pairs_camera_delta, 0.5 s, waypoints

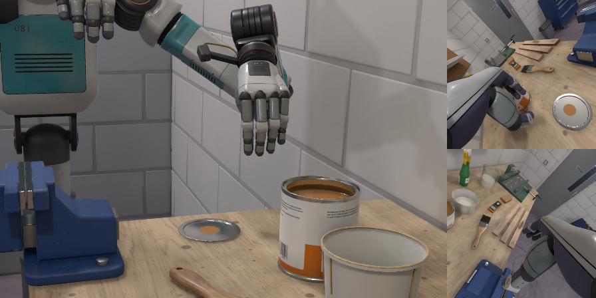R -158 -151 811, -2 97 25, 30 24 -92, 93, tips 15 -10 122, 21 103 119, 4 105 123, -13 105 119, -28 101 98. L 42 -6 1000, -1 100 7, -6 -7 100, 37, tips 15 -20 122, 21 -72 123, 4 -72 123, -12 -72 120, -28 -76 107. Camera 379, 2 -97 -24

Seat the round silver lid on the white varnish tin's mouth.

R: position x=+0 y=+0 z=+0 | L: position x=-48 y=+82 z=-39 rotation rx=+2.7 ry=+5.8 rz=+1.8 grip=-8 thumb thumb_x=+0 thumb_y=-6 thumb_z=+0 index index_x=+0 index_y=+2 index_z=+0 middle middle_x=+0 middle_y=+2 middle_z=+0 ring ring_x=+0 ring_y=+1 ring_z=+0 little little_x=+1 little_y=+4 little_z=+0
